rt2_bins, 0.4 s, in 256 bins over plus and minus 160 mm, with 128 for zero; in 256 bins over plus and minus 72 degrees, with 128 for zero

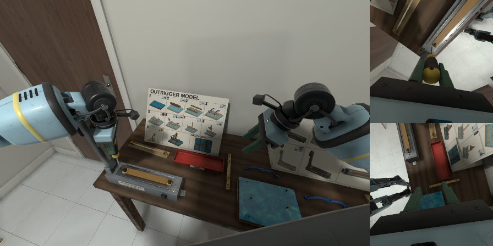R 391 -275 271, 22 41 -89, 89 -46 0, 50. L 495 176 230, 7 14 -99, -100 0 -7, 33. Base. Head -10 41. Camera 108 -15 642, 74 -14 -66, -18 -98 0

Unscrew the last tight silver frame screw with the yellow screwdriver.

0 128 128 128 128 128 128 138 130 127 128 129 141 45 255 128 128 128 128 128
